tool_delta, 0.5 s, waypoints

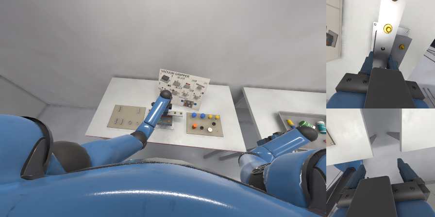R 689 744 168, 0 100 0, 99 0 -10, 94. L 18 781 428, 0 100 0, -10 0 -99, 40. Base. Head 6 59. Camera 894, 0 86 51, 100 0 0

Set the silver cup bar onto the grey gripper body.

R500500500 L499500519500500500490 B500500500
